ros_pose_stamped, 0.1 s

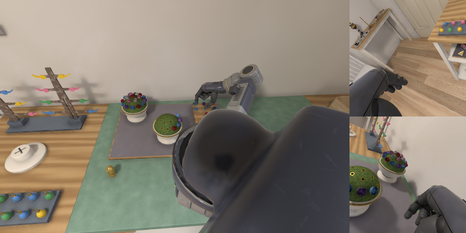R 267 -658 148, 25 17 -95, 97 -3 25, 17, tips 14 24 124, 15 69 126, 6 44 74, -9 40 66, -21 39 59. L 422 442 294, 0 0 -100, -100 0 0, 96, tips 15 12 123, 21 -106 124, 4 -106 125, -13 -107 122, -28 -104 102. Base. Head -60 43. Camera 73 -72 638, 36 -63 -68, -87 -50 0
right_pose: {position: {x: 0.2671, y: -0.6585, z: 0.1477}, orientation: {x: 0.702, y: 0.696, z: 0.152, w: 0.029}}
right_gripper: {position: 0.0172}
right_thumb: {thumb_x: 0.0145, thumb_y: 0.0241, thumb_z: 0.1243}
right_index: {index_x: 0.0152, index_y: 0.0689, index_z: 0.1257}
right_middle: {middle_x: 0.0062, middle_y: 0.0437, middle_z: 0.0740}
right_ring: {ring_x: -0.0094, ring_y: 0.0401, ring_z: 0.0661}
right_little: {little_x: -0.0215, little_y: 0.0395, little_z: 0.0593}
left_pose: {position: {x: 0.4221, y: 0.4421, z: 0.2944}, orientation: {x: 0.707, y: -0.707, z: -0.001, w: 0.001}}
left_gripper: {position: 0.0960}
left_thumb: {thumb_x: 0.0151, thumb_y: 0.0120, thumb_z: 0.1231}
left_index: {index_x: 0.0211, index_y: -0.1057, index_z: 0.1242}
left_middle: {middle_x: 0.0040, middle_y: -0.1062, middle_z: 0.1253}
left_ring: {ring_x: -0.0125, ring_y: -0.1069, ring_z: 0.1215}
left_little: {little_x: -0.0281, little_y: -0.1044, little_z: 0.1022}
base: {forward: 0.0000, left: 0.0000, turn_left: 0.000}
head: {pan: -1.051, tilt: 0.751}

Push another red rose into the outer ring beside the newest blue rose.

right_pose: {position: {x: 0.2489, y: -0.6715, z: 0.1325}, orientation: {x: 0.730, y: 0.677, z: 0.082, w: 0.037}}
right_gripper: {position: 0.0168}
right_thumb: {thumb_x: 0.0147, thumb_y: 0.0241, thumb_z: 0.1243}
right_index: {index_x: 0.0150, index_y: 0.0691, index_z: 0.1257}
right_middle: {middle_x: 0.0061, middle_y: 0.0437, middle_z: 0.0741}
right_ring: {ring_x: -0.0094, ring_y: 0.0402, ring_z: 0.0662}
right_little: {little_x: -0.0214, little_y: 0.0395, little_z: 0.0594}
left_pose: {position: {x: 0.4222, y: 0.4422, z: 0.2943}, orientation: {x: 0.707, y: -0.707, z: 0.000, w: 0.002}}
base: {forward: -0.0002, left: -0.0001, turn_left: 0.000}
head: {pan: -1.048, tilt: 0.751}
